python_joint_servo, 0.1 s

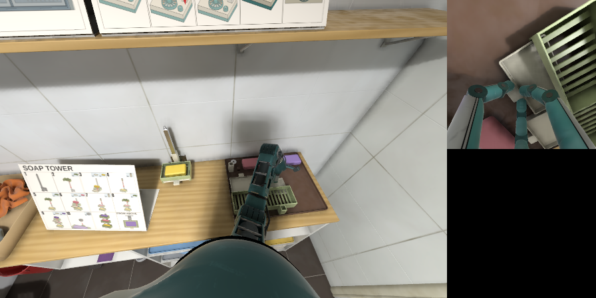R joints 12 31 80 -22 -81 -153, 560 -150 826, -10 -3 -99, -73 69 6, 17, tips 0 -23 152, 4 2 150, -20 11 152. Torso joints 640. Base. Head 10 49. Camera 107 13 1533, 65 11 -75, 17 -99 0
arm.servo_j([0.208, 0.536, 1.397, -0.386, -1.408, -2.667])
arm.gripper.move(0.017)
arm.move_thumb(0.000, -0.023, 0.152)
arm.move_index(0.004, 0.002, 0.150)
arm.move_middle(-0.020, 0.011, 0.152)
torso.move(0.640)
base.move(0.000, 0.000, 0.000)
head.move(0.171, 0.850)

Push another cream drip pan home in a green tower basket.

arm.servo_j([0.216, 0.516, 1.428, -0.381, -1.417, -2.680])
arm.gripper.move(0.002)
arm.move_thumb(0.000, -0.015, 0.149)
arm.move_index(-0.002, -0.002, 0.146)
arm.move_middle(-0.010, 0.006, 0.147)
